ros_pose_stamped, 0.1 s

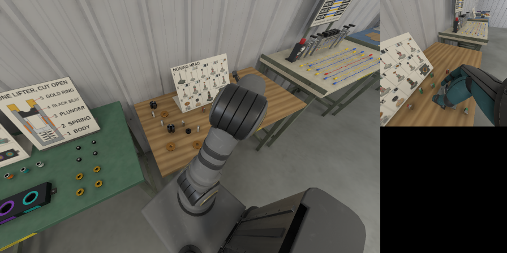R 242 -463 253, 67 3 -74, -20 -95 -22, 16, tips 13 19 105, 13 60 105, 5 37 62. Base. Camera -9 105 732, 42 -43 -79, -72 -70 0
pose: {position: {x: 0.2422, y: -0.4630, z: 0.2529}, orientation: {x: -0.924, y: 0.134, z: -0.352, w: 0.067}}
gripper: {position: 0.0164}
thumb: {thumb_x: 0.0128, thumb_y: 0.0193, thumb_z: 0.1048}
index: {index_x: 0.0125, index_y: 0.0601, index_z: 0.1051}
middle: {middle_x: 0.0049, middle_y: 0.0366, middle_z: 0.0618}
base: {forward: 0.0000, left: 0.0000, turn_left: 0.000}

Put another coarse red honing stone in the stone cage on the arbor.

pose: {position: {x: 0.3076, y: -0.4398, z: 0.2561}, orientation: {x: -0.960, y: 0.127, z: -0.235, w: 0.090}}
gripper: {position: 0.0165}
thumb: {thumb_x: 0.0129, thumb_y: 0.0192, thumb_z: 0.1048}
index: {index_x: 0.0123, index_y: 0.0600, index_z: 0.1051}
middle: {middle_x: 0.0049, middle_y: 0.0365, middle_z: 0.0612}
